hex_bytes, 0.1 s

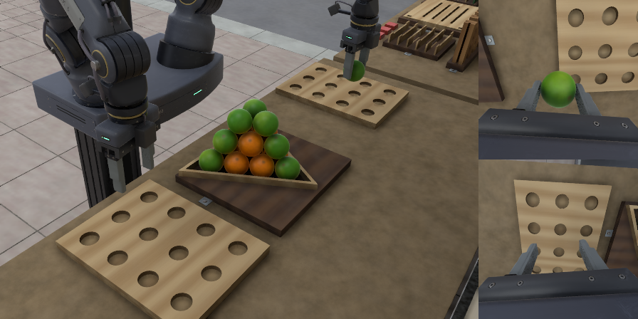R -170 532 688, 0 100 0, 48 0 88, 70. L 327 547 1182, 0 100 0, 70 0 71, 56. Base. Camera 701, 2 58 81, 100 -3 0

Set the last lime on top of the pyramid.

8008008008008008005E481C6D07B680080080085B800800800
